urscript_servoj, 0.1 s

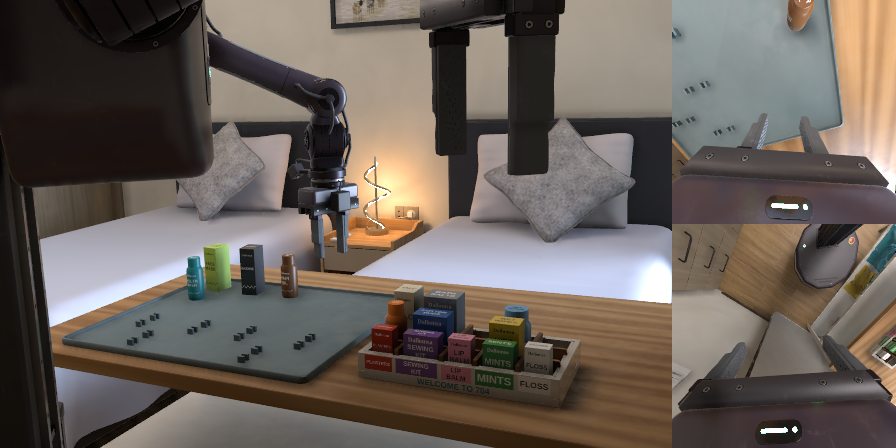R joints 26 134 -15 135 -70 39 126, 290 -384 404, 0 0 -100, 0 100 0, 110. L joints 90 87 -114 86 -65 2 28, 368 553 131, 0 0 -100, 87 48 0, 46. Torso joints 880. Base. Camera 105 -828 448, 19 96 -19, 98 -20 -4
servoj([0.4513, 2.3404, -0.2557, 2.3576, -1.2291, 0.6767, 2.1993]) # right
rq_move(0) # right
servoj([1.5647, 1.5152, -1.9900, 1.4976, -1.1406, 0.0316, 0.4952]) # left
rq_move(149) # left
set_torso([0.880])
set_base([0.000, 0.000, 0.0000])

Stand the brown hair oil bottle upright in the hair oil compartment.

servoj([0.4491, 2.3401, -0.2545, 2.3568, -1.2291, 0.6762, 2.1996]) # right
servoj([1.5389, 1.5579, -1.9750, 1.3863, -1.1364, 0.0807, 0.4974]) # left
set_base([0.000, 0.000, 0.0001])
